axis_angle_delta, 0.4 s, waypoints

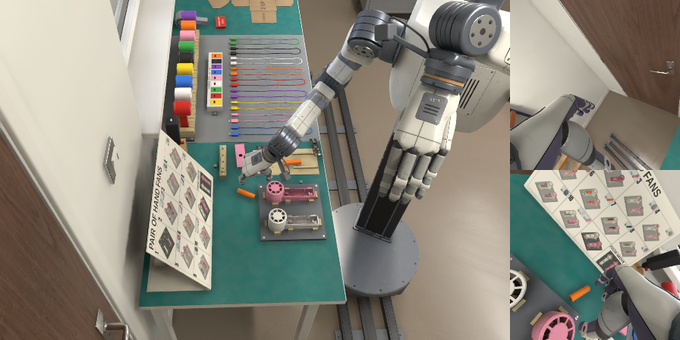R 288 -440 99, -19 1 -98, 53 -84 -11, 47, tips 15 4 124, 15 90 125, 6 43 75, -10 40 66, -21 39 59. L 597 -68 758, 0 0 -100, -100 0 0, 96, tips 15 12 123, 21 -106 124, 4 -106 125, -13 -107 122, -28 -104 102. Base. Camera 1110 -102 1342, -55 -23 -80, -41 91 2

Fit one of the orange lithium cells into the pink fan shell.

right position: 0.9 -2.7 -2.1; rotation: -0.27 0.26 -0.93 28.4; gripper: 4.9; thumb: 0.0 -0.1 0.0; index: 0.0 0.1 0.0; middle: 0.0 0.0 0.0; ring: 0.0 0.0 0.0; little: 0.0 0.0 0.0
left position: 0.0 0.0 0.0
base: 0.0 0.0 0.0
